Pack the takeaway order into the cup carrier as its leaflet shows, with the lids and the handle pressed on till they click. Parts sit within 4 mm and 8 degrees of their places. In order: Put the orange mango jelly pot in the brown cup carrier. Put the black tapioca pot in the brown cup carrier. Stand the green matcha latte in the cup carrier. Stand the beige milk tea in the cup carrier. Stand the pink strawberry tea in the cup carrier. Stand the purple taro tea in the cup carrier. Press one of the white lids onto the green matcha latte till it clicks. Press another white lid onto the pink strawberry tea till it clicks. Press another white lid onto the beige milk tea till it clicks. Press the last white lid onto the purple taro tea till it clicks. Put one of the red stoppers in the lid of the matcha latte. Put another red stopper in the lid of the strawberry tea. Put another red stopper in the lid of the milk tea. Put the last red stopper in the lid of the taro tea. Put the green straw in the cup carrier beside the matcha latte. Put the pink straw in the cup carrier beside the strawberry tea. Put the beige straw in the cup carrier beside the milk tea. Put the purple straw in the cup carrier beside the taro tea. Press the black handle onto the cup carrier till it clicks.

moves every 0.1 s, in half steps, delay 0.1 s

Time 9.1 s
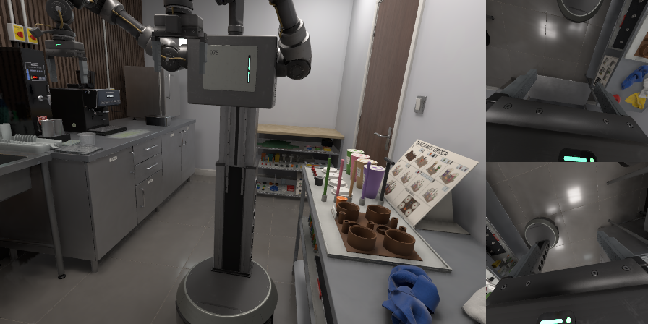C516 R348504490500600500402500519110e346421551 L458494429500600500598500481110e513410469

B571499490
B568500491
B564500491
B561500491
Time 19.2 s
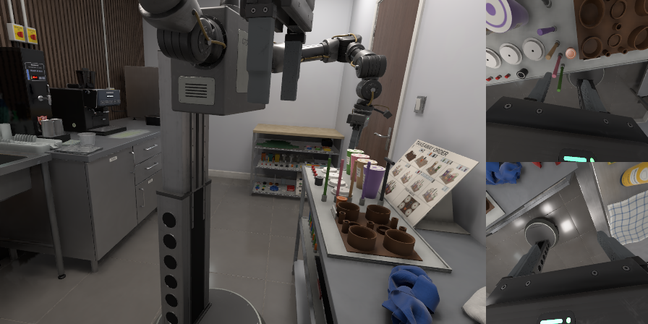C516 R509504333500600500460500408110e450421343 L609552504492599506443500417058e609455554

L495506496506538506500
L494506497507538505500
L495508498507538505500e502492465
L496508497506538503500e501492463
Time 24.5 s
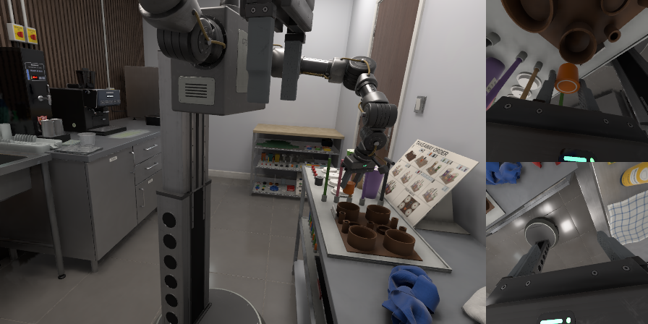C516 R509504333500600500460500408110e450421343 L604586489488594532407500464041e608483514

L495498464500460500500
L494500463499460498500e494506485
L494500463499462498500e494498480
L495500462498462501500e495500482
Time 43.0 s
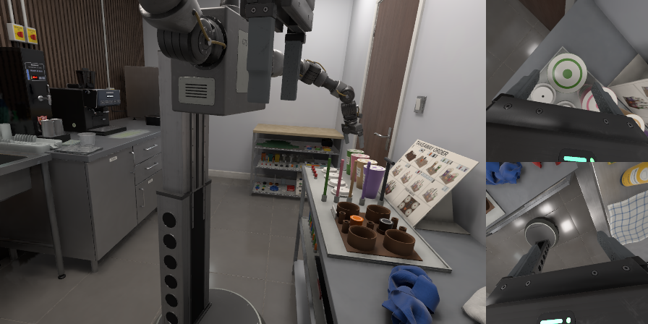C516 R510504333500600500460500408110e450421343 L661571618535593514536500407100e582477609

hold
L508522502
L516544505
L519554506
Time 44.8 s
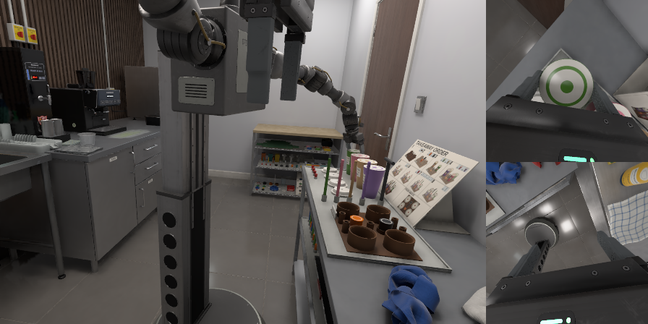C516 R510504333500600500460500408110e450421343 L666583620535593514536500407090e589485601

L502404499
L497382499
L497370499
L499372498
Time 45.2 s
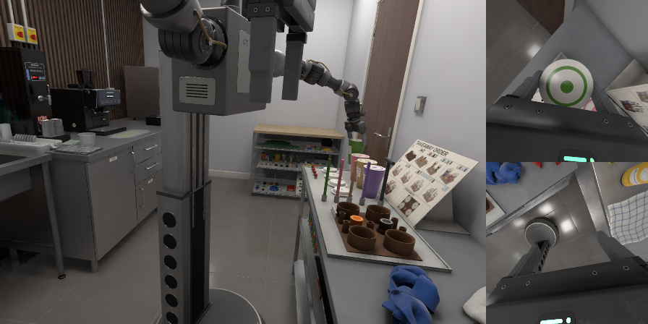C516 R510504333500600500460500408110e450421343 L666565620535593514536500407090e585477606

L502378495
L501380488
L495388469
L490396447
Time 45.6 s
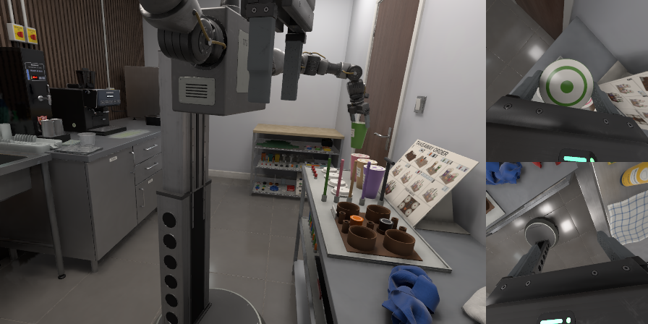C516 R510504333500600500460500408110e450421343 L666541618535593514536500407090e581468609

L482418419
L479442398
L476468388e510478488
L476484383
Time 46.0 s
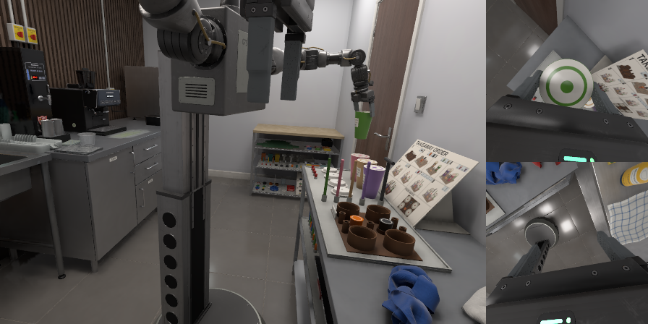C516 R509504333500600500460500408110e450421343 L662527602535593514537500407090e580463610

L476494383e523478474
L475496382e526472468
L474494383e532464458
L474494383e534460450
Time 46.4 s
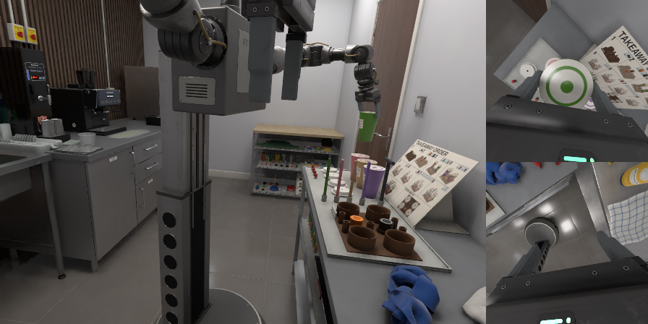C516 R510504333500600500460500408110e450421343 L657527578535593514537500407090e584458605

L474494380e539462441
L474496380e541456428
L474496384e539460425
L474494384e539466420
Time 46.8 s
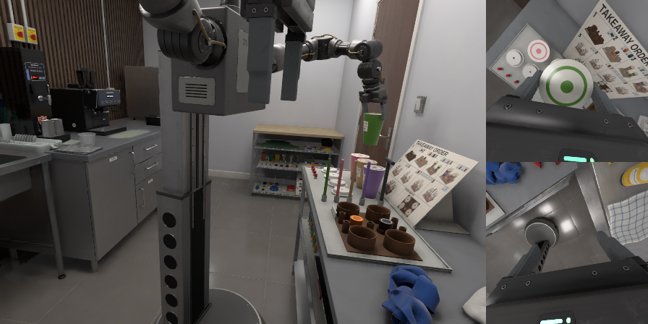C516 R510504333500600500460500408110e450421343 L652527554535593514537500407090e592451593

L473496385e537464412
L472496384e533458401
L474496384e529466398
L474494384e527478397
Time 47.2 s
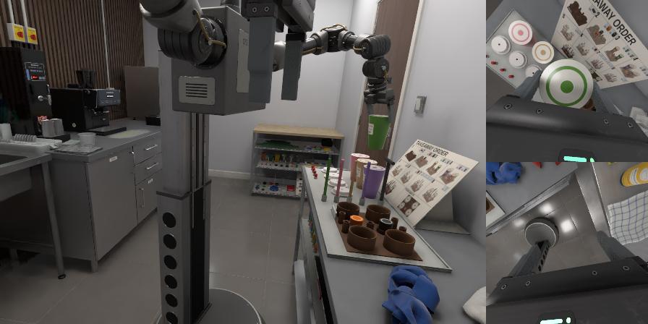C516 R510504333500600500460500408110e450421343 L647527531535593514537500407090e599443575

L474496384e520474389
L475496386e511468385
L474496387e507478385
L473496385e503490387
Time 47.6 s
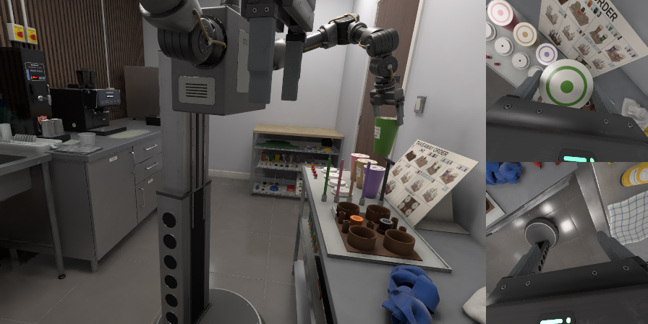C516 R510504333500600500460500408110e450421343 L642527504535593514537500407090e604437547

L473500385e499496387
L474504384e489490381
L475514389e482496382
L476524392e484516389
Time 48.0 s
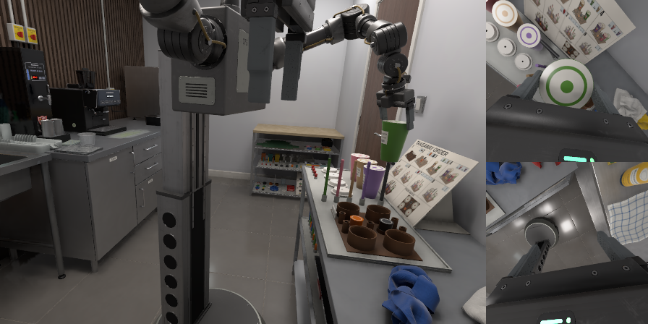C516 R510504333500600500460500408110e450421343 L637528484535593514537500407090e603436530

L476538395e485536392
L478546399500500500500e484546393
L476558404e481554401
L479564409e478560408
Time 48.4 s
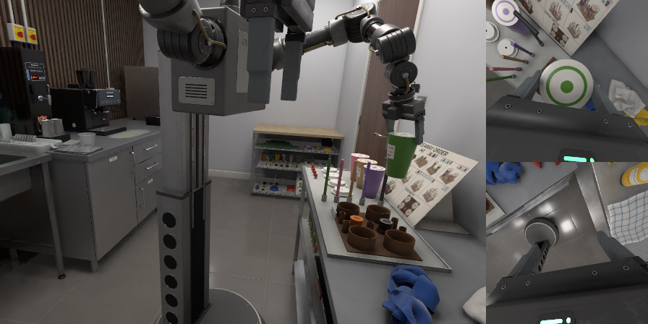C516 R510504333500600500460500408110e450421343 L632538460535593514537500407090e599445502

L481570413
L481572413
L481572417
L480570420
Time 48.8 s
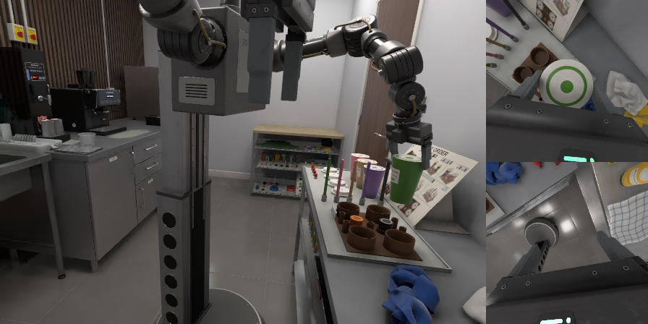C516 R510504333500600500460500408110e450421343 L628554442534593514537500407090e592460484

L485564433
L490556451
L496542475e479556473
L499528494e494538492
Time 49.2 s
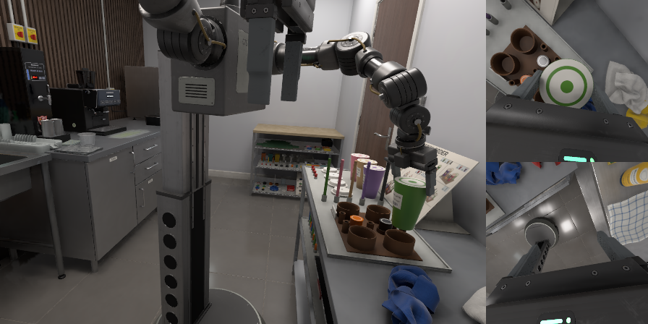C516 R510504332500600500460500408110e450421343 L626566430535593514537500407090e584474472

L500514504e503520501
hold
hold
hold
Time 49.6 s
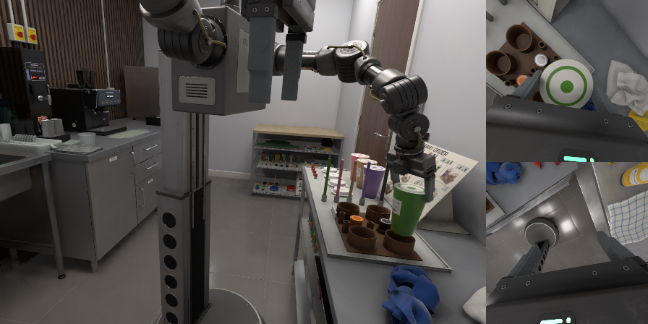C516 R510504333500600500460500408110e450421343 L626569431535593514537500407090e584477473

hold
hold
hold
L501494502
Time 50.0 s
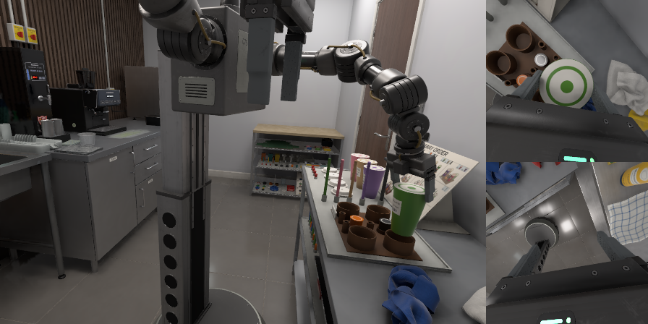C516 R510504332500600500460500408110e450421343 L626568431535593514537500407090e584477473

hold
hold
hold
L496508502
L497522504
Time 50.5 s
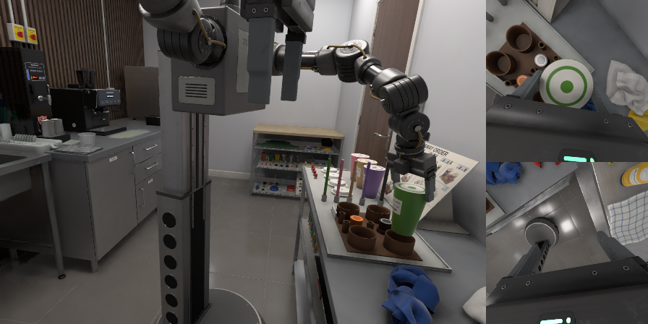C516 R510504332500600500460500408110e450421343 L626568431535593514537500407090e584477473

L499534503
L498538501e493542495
L498540501
L498538501
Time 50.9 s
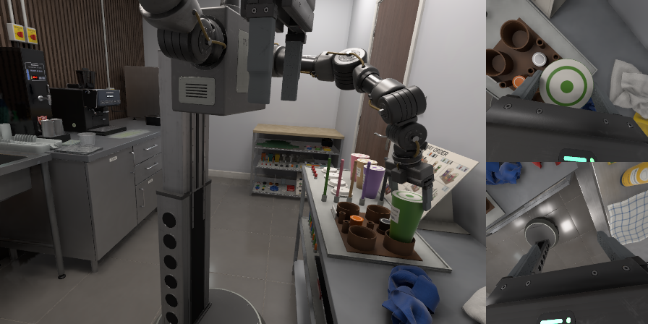C516 R510504333500600500460500408110e450421343 L626576431535593514537500407090e583483472

L500528500
L498520501e493530495
L498510501
L498506501
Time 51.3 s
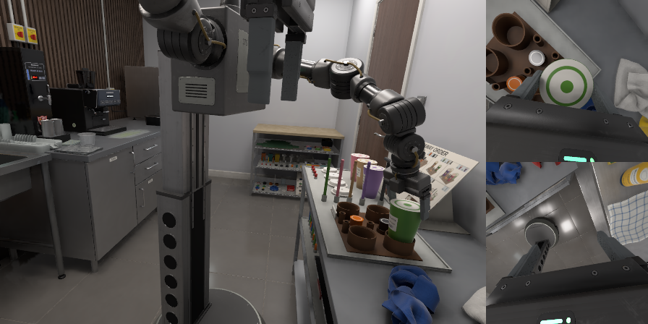C516 R510504332500600500460500408110e450421343 L626582431535593514537500407090e581490471

L500500500
L498500501
hold
hold
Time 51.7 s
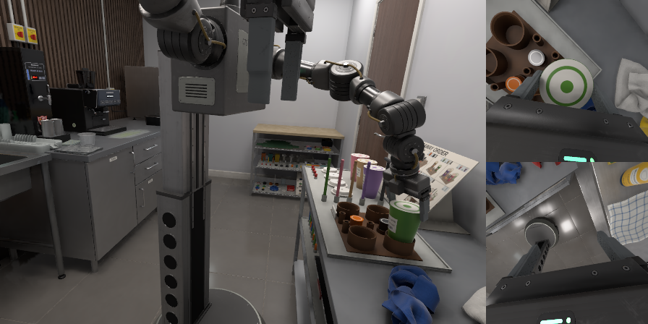C516 R510504333500600500460500408110e450421343 L626583431535593514537500407090e581491471

hold
L498502501500500500514
L498502501500500500510
hold
hold
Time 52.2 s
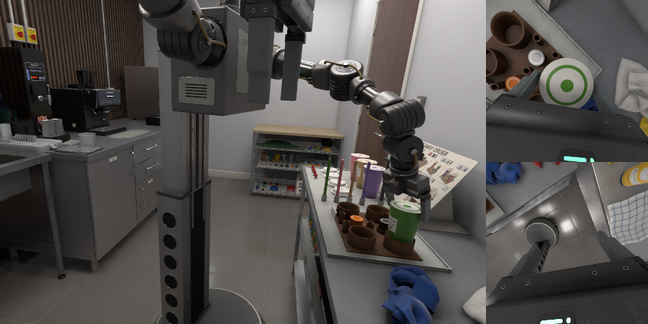C516 R510504333500600500460500408110e450421343 L626583431535593514537500407104e581491472

L501484502
L501454502
L506430520500500500506
L511420551
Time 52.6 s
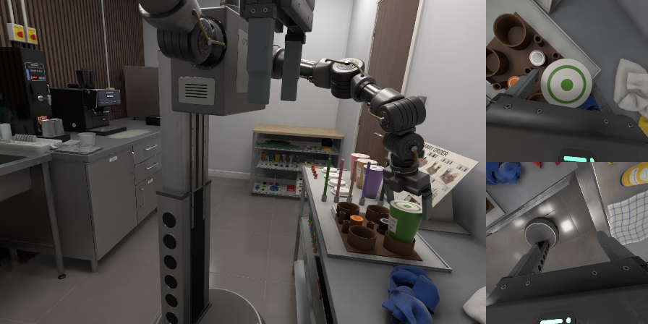C516 R510504332500600500460500408110e450421343 L626579431535593514537500407103e583488472

L517430582
Re500500500 L523446603e573432599
L523466615e564442602
L522472618
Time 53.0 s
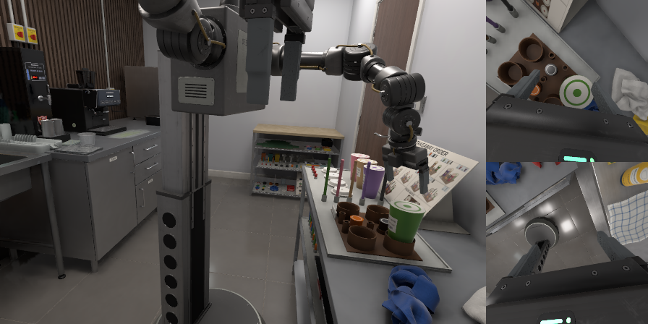C516 R509504333500600500460500408110e450421343 L629565445536592513536500407100e597474488

L521476616
L524476617
L525478618
L525480618
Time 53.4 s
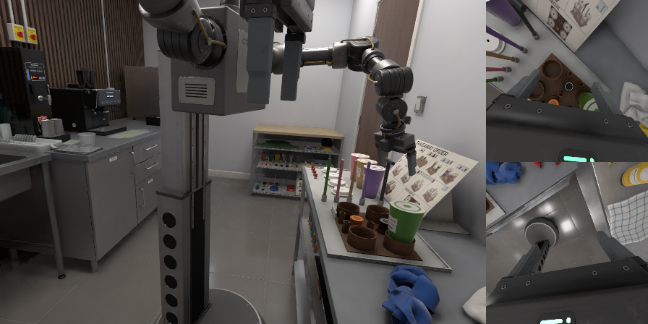C516 R509504332500600500460500408110e450421343 L633560468535593513537500407100e607466511

L524486617e516474610
L524488617
L521492616
L521494616
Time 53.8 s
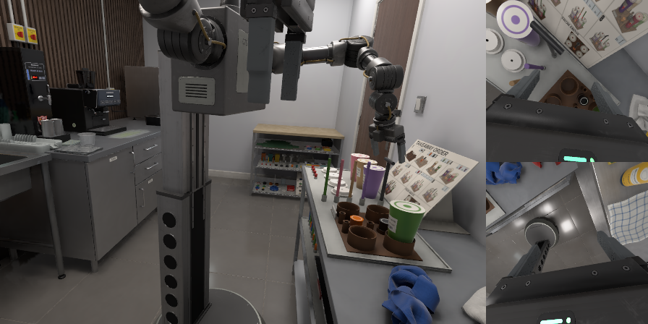C516 R510504333500600500460500408110e450421343 L638557493535593513536500407100e611461534

L524498617
L524498617
L524500617
L524502617
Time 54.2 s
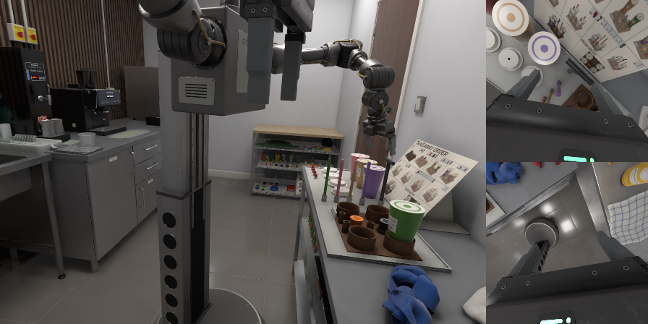C516 R510504333500600500460500408110e450421343 L644556519535593514537500407100e608461563

L523506615
L524512617
L522522613
L522536609
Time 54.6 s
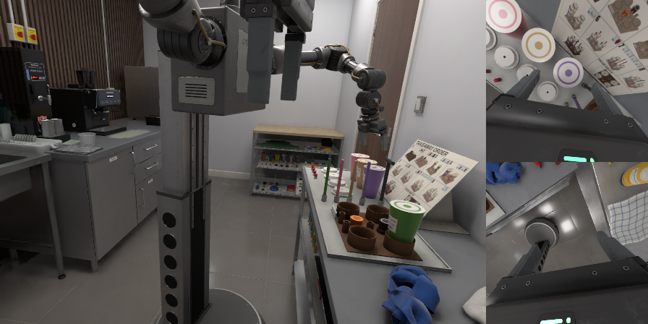C516 R509504333500600500460500408110e450421343 L648557540535593514537500407100e603463579

L520546592e465550566
L515552574
L509546550
L505536522
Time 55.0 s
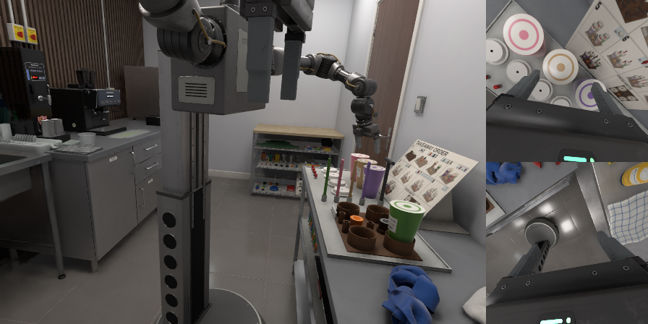C516 R509504333500600500460500408110e450421343 L652566560535593514537500407100e596471592

L501522506
hold
L500502500
hold
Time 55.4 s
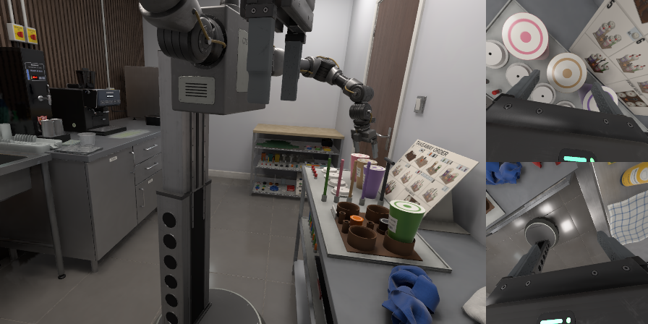C516 R510504333500600500460500408110e450421343 L653571563535593514537500407100e595474594

hold
hold
hold
L499500498
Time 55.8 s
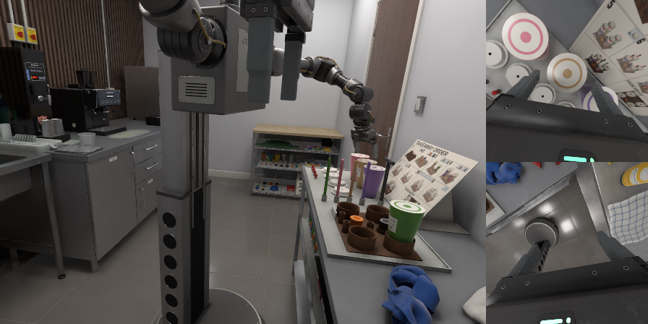C516 R510504333500600500460500408110e450421343 L653571563535593514537500407100e595474593

L499500498
hold
hold
L508522502500502500500
L516542505
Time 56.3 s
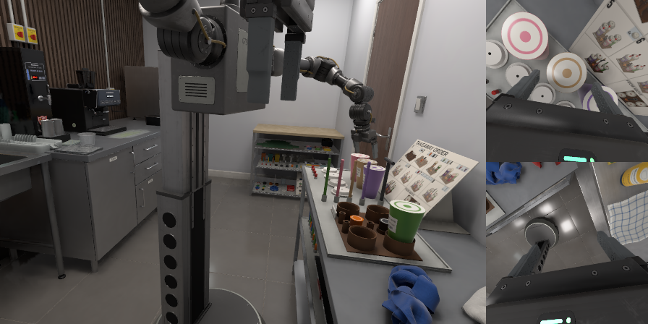C516 R510504333500600500460500408110e450421343 L652571562535593514537500407100e595474593

L520554508
L519550506
L514538504
L508522502500500500482
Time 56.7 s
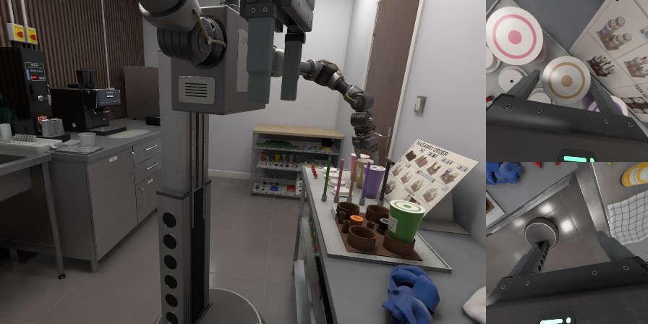C516 R510504333500600500460500408110e450421343 L656581564535593514536500407100e597480590

L504510503
hold
hold
hold
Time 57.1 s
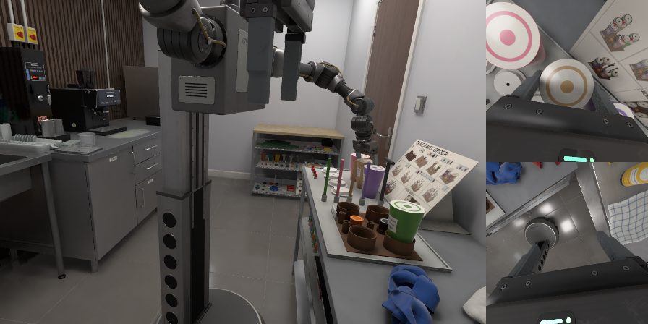C516 R509504333500600500460500408110e450421343 L657584564535593514536500407090e598481589

hold
hold
L500472500
L499440498
L501406497e490450519
